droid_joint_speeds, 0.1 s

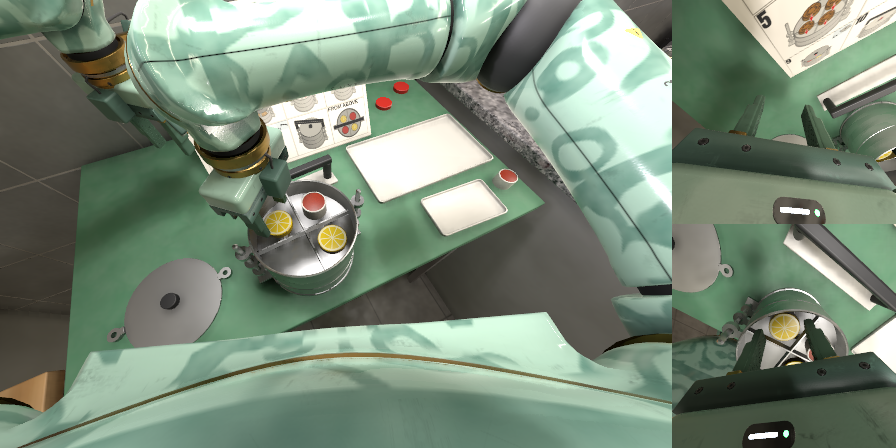R joints 106 -2 -87 104 132 -111 73, 343 83 132, 0 0 -100, 93 -36 0, 54. L joints 117 52 -102 103 134 -107 63, 499 268 141, 0 0 -100, -36 -93 0, 52. Torso joints 271. Base. Camera 158 -5 436, 46 -4 -89, -8 -100 0

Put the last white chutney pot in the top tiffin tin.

[0.38, 0.32, 0.18, 0.14, 0.51, -0.16, -0.05, 0.51, 0.00, 0.01, 0.00, 0.01, 0.00, 0.00, 0.00, 0.52, 0.000, 0.000, 0.000, 0.00]
